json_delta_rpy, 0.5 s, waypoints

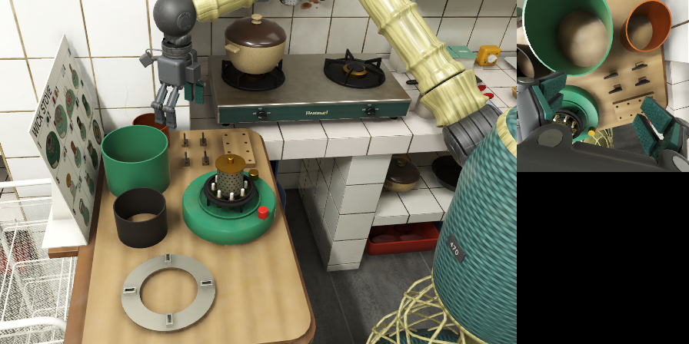R 743 -380 191, -1 1 -100, -57 -82 0, 108. Camera 756 587 800, -16 -76 -63, -98 16 6

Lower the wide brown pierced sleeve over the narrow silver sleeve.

{"arm": {"position": {"x": 73.7, "y": -119.1, "z": -55.1}, "rotation": {"roll": -0.2, "pitch": -0.4, "yaw": -29.3}}}
